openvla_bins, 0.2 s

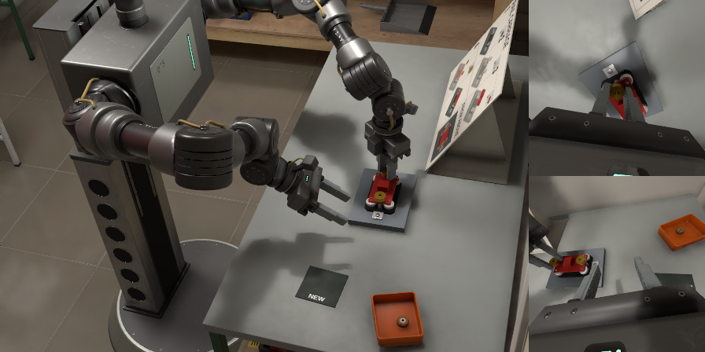R 168 68 1595, 85 46 24, -17 68 -71, 60. L 287 -13 1743, 10 73 68, 50 55 -67, 25. Base. Camera 1268, -10 -73 -68

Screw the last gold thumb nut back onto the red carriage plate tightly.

128 128 128 128 128 128 140 127 128 128 135 188 184 49 128 128 128
